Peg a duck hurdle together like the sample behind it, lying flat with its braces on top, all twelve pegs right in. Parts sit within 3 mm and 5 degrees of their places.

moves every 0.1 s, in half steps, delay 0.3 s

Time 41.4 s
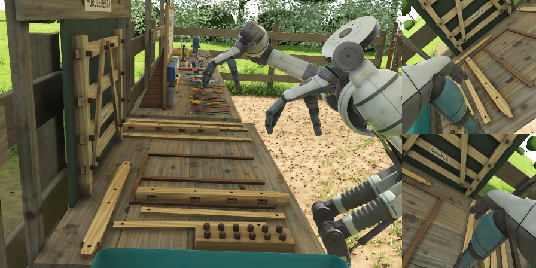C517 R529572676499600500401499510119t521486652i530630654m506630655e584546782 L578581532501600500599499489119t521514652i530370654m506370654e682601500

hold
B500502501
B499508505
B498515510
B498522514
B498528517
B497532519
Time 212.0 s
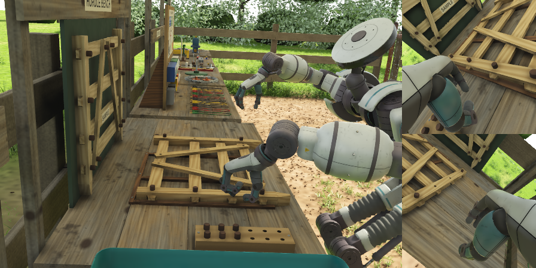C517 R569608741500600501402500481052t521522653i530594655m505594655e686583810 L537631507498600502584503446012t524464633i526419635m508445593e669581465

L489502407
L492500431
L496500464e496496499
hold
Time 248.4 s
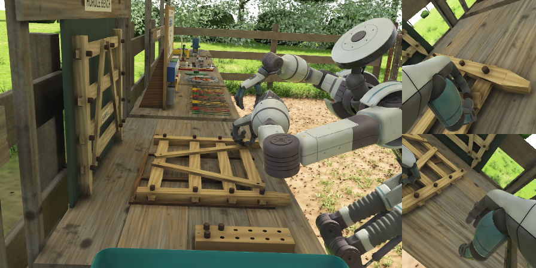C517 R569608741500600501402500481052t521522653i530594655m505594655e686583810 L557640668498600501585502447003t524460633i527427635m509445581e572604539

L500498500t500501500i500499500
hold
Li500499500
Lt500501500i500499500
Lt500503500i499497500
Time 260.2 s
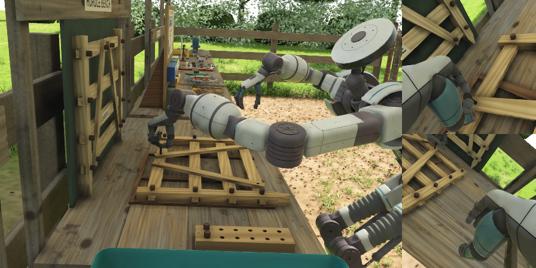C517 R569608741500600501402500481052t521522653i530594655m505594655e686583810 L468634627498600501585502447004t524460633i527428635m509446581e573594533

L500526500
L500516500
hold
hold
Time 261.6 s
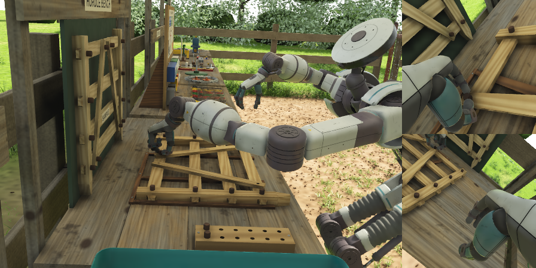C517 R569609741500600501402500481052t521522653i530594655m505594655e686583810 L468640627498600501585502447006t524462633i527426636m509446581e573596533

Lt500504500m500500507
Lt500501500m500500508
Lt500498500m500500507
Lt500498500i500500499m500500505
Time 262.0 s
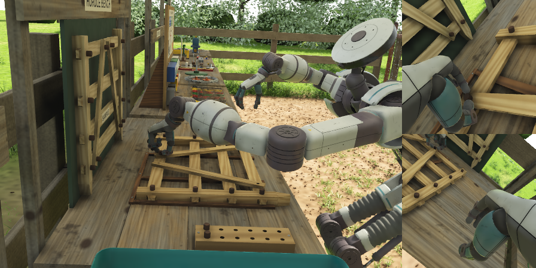C517 R569609741500600501402500481052t521522653i530594655m505594655e686583810 L468640627498600501585502447012t524465633i527421636m509446583e573596533

hold
hold
L501470498
L503444491
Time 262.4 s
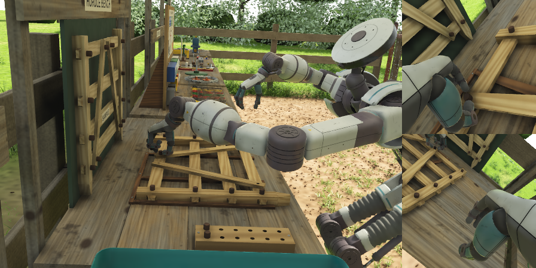C517 R569609741500600501402500481052t521522653i530594655m505594655e686583810 L468640627498600501585502447012t524465633i526419635m509446592e573596533

L513444459
L525470424e533484436
L529486400
L531494395
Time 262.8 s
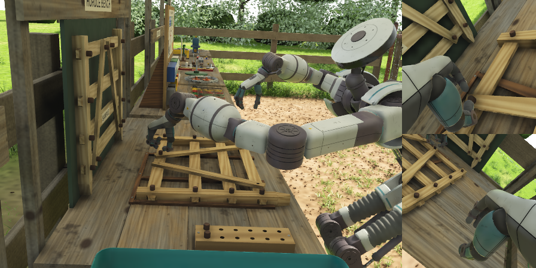C517 R569609741500600501402500481052t521522653i530594655m505594655e686583810 L469633625498600501584502447011t524464633i526419635m509446592e574593530

L533502394
L531502395e556500427
L532502397e557496431
L531500395e558496435
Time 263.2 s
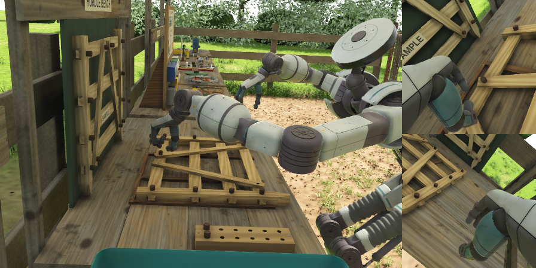C517 R569608741500600501402500481052t521522653i530594655m505594655e686583810 L475630604497600501585503447011t524464633i526419635m509446592e585593513

L534502396e561498438
L531502395
L532500397
L532502397
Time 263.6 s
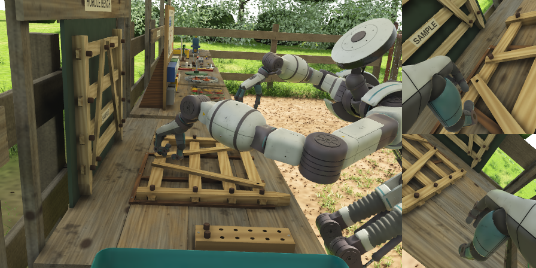C517 R569609741500600500402500481052t521522653i530594655m505594655e686583810 L482630582497600501585503447011t524464633i526419635m509446592e598592499

L532502397e563494452
L531502395e558492458
L533502394e561490459
L534502396
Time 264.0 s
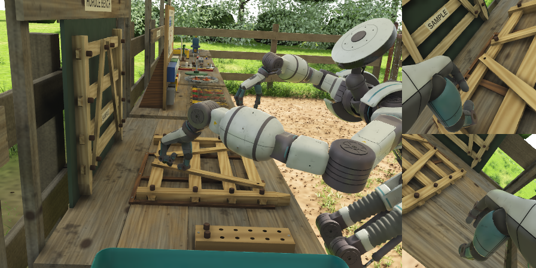C517 R569609741500600500402500481052t521522653i530594655m505594655e686583810 L489630560497600501584503447011t524464633i526419635m509446592e611592488

L532500397
L532502397
L531500395
L531502395
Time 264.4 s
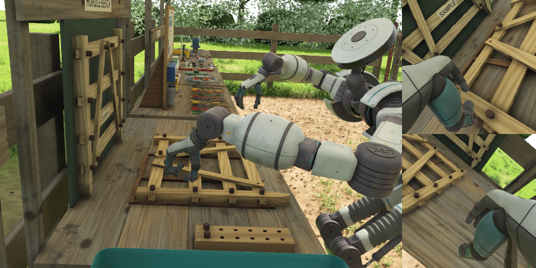C517 R569609741500600501402500481052t521522653i530594655m505594655e686583810 L496631537498600501584503447011t524464633i526419635m509446592e624591479

L532500397e548486478
L534502396
L532500397
L532502397
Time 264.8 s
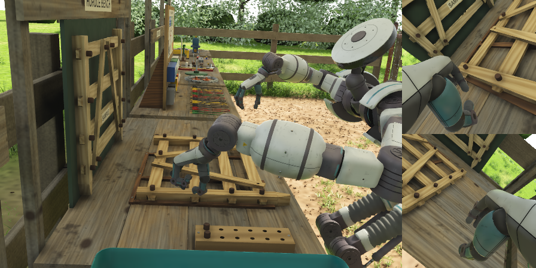C517 R569608741500600501402500481052t521522653i530594655m505594655e686583810 L502631515498600501584503447011t524464633i526419635m509446592e635589474

L531502395
L532502397
L525500415e521490494
L519502438
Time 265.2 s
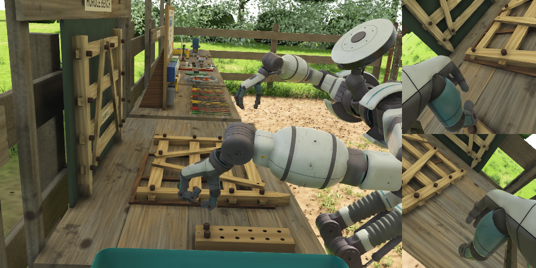C517 R569608741500600501402500481052t521522653i530594655m505594655e686583810 L509631492498600501584503446011t524464633i526419635m509446592e643588471

L511500467
hold
hold
L498500501
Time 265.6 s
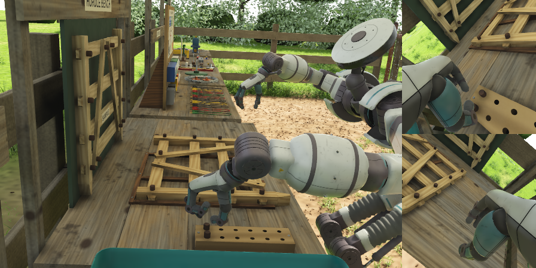C517 R569608741500600501402500481052t521522653i530594655m505594655e686583810 L514631476498600502584503447011t524464633i526419635m509446592e647587470

L500504500
L500516500
L500530500
L498536501
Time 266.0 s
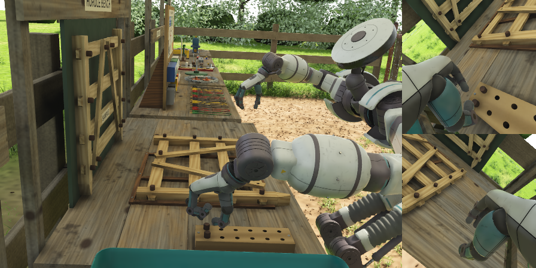C517 R569609741500600501402500481052t521522653i530594655m505594655e686583810 L514631476498600501584502447011t524464633i526419635m509446592e647587470

L498534501
L500530500
L502526499
L500516500
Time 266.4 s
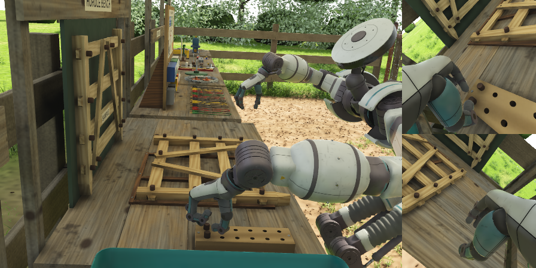C517 R569609741500600501402500481052t521522653i530594655m505594655e686583810 L514637476498600501584502447011t524464633i526419635m509446592e647589470

hold
hold
Li500501500
Lt500496500i500504500
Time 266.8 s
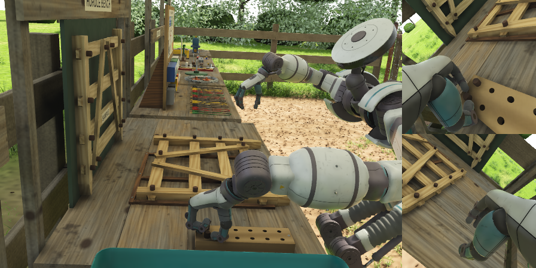C517 R569608741500600501402500481052t521522653i530594655m505594655e686583810 L514642476498600501585502447011t524464633i526419635m509446592e647590470

hold
Li500504500
Lt500498500i500504500
Lt500498500i500504500
Lt500497500i501504500
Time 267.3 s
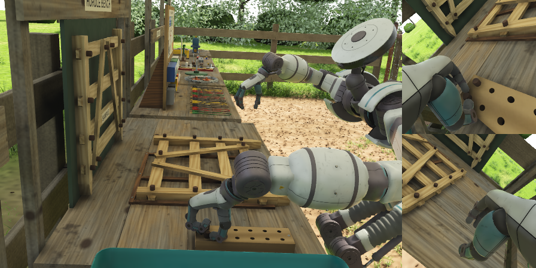C517 R569609741500600501402500481052t521522653i530594655m505594655e686583810 L514642476498600501585502447006t524461633i526423635m509446592e647590470

Lt500501499i500500499
Lt500499498i500502498m500500497
Lm500501496
Lt501497499i501503499
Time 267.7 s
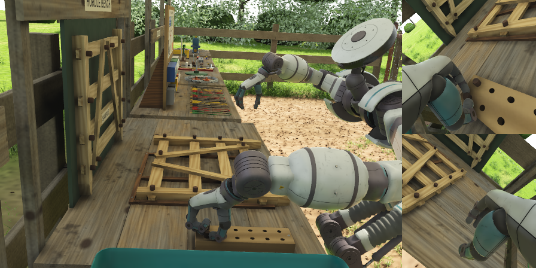C517 R569609741500600501402500481052t521522653i530594655m505594655e686583810 L514642476498600501585502447004t524460634i527426635m509446592e647590470

Li500503500m500500496
Lm500500496
Lm500500496
Lt500497499m500500496
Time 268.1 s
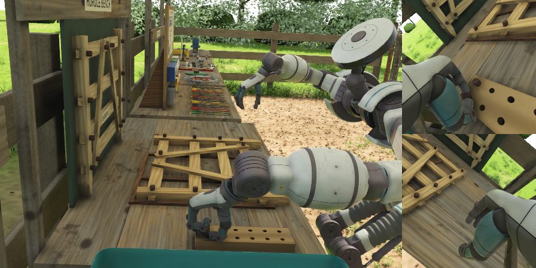C517 R569609741500600501402500481052t521522653i530594655m505594655e686583810 L514642476498600501585502447003t524460632i527426634m509447589e647590470

L500496500t500496499
L500480500
L500460500i501503499m500499498
L502442499
